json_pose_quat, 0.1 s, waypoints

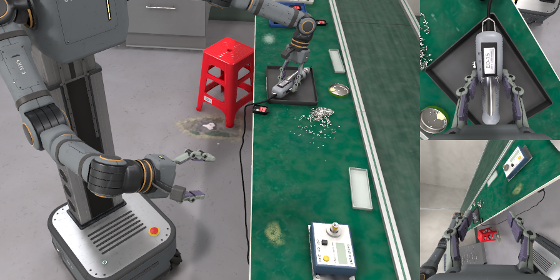R 644 -40 1066, 13 87 -47, 19 -49 -85, 74. L 285 669 806, 5 -27 -96, -99 -17 0, 47. Camera 1185 -487 1787, -57 49 -66, 65 76 1
{"right": {"position": [0.644, -0.040, 1.066], "rotation": [0.503, -0.857, -0.048, -0.103], "gripper": 0.074}, "left": {"position": [0.285, 0.669, 0.806], "rotation": [0.087, 0.756, -0.640, 0.107], "gripper": 0.047}}

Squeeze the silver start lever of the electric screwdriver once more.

{"right": {"position": [0.644, -0.039, 1.066], "rotation": [0.502, -0.857, -0.047, -0.102]}, "left": {"position": [0.284, 0.669, 0.807], "rotation": [0.093, 0.758, -0.636, 0.112], "gripper": 0.030}}
